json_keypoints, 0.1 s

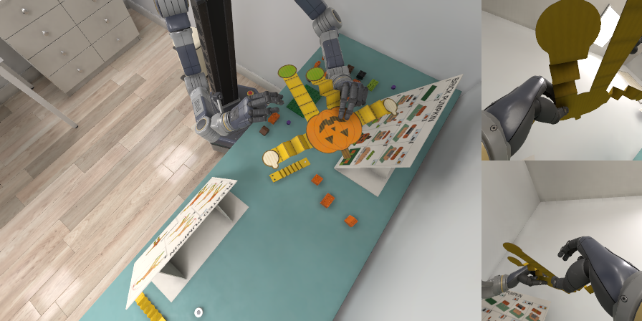R 596 -104 352, 39 92 -5, 16 -2 99, 44, tips 15 17 124, 23 77 125, 7 76 125, -10 40 66, -21 39 59. L 712 47 341, 78 -62 -11, -13 1 -99, 0, tips 15 -39 124, 23 -49 125, 6 -49 125, -10 -40 60, -20 -39 54. Base. Camera 910 -362 920, -35 14 -93, 47 88 -4
{"right": {"points": [549.2, -214.1, 357.5, 591.1, -103.3, 319.9, 601.3, -104.3, 383.4], "thumb": [15.0, 17.2, 124.3], "index": [23.2, 76.6, 124.9], "middle": [6.6, 76.3, 125.2], "ring": [-9.9, 40.2, 66.0], "little": [-21.2, 39.3, 59.2]}, "left": {"points": [619.2, 121.3, 353.6, 710.9, 46.7, 330.7, 713.6, 46.5, 350.6], "thumb": [14.9, -38.6, 123.8], "index": [23.0, -48.7, 124.8], "middle": [5.9, -48.8, 124.7], "ring": [-9.6, -40.2, 59.6], "little": [-20.0, -38.6, 53.9]}, "base": [0.0, 0.0, 0.000]}

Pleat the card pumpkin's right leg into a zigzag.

{"right": {"points": [553.1, -206.2, 357.0, 595.1, -95.4, 320.3, 605.3, -96.5, 382.4], "thumb": [15.1, 19.7, 124.3], "index": [23.2, 74.7, 124.9], "middle": [6.6, 73.8, 125.2], "ring": [-10.0, 40.1, 65.4], "little": [-21.4, 39.2, 58.3]}, "left": {"points": [619.2, 121.2, 353.3, 711.0, 46.6, 330.5, 713.6, 46.5, 350.3], "thumb": [19.1, -69.2, 108.4], "index": [18.5, -33.2, 117.7], "middle": [4.3, -34.5, 116.5], "ring": [-9.9, -40.5, 59.1], "little": [-19.2, -38.5, 54.0]}, "base": [-0.1, 0.1, 0.000]}
